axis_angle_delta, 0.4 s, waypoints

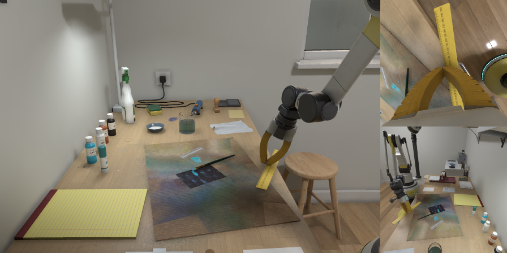R 542 -194 769, 28 10 -95, -90 -32 -30, 0. Camera 44 673 1287, 66 -65 -36, -70 -71 -1

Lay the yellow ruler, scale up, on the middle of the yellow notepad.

position: 0.0 -0.5 0.6; rotation: 0.17 -0.99 -0.05 2.1; gripper: 4.0
